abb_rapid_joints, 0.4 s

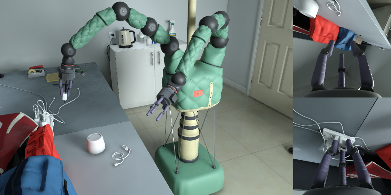R joints 84 27 1 77 -8 41 -38, 81 -846 201, -3 -23 -97, 67 72 -19, 26. L joints -51 55 41 62 0 -25 32, 455 -464 171, 46 -77 -45, 43 63 -65, 48. Torso joints 230. Camera 1387 -810 715, -86 29 -42, 34 94 -3
T_ROB_R: MoveAbsJ [84.1,27.5,1.2,77.2,-7.6,41.0,-37.7], vmax, fine, tool0;
T_ROB_R: g_MoveTo 26.2;
T_ROB_L: MoveAbsJ [-51.4,55.2,41.0,62.2,0.3,-25.4,32.3], vmax, fine, tool0;
T_ROB_L: g_MoveTo 47.9;
Set_torso [230.4];

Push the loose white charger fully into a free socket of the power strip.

T_ROB_R: MoveAbsJ [90.5,37.0,-0.5,66.0,-1.2,38.0,-55.7], vmax, fine, tool0;
T_ROB_R: g_MoveTo 0.0;
T_ROB_L: MoveAbsJ [-51.4,55.2,40.9,62.1,0.3,-25.4,32.2], vmax, fine, tool0;
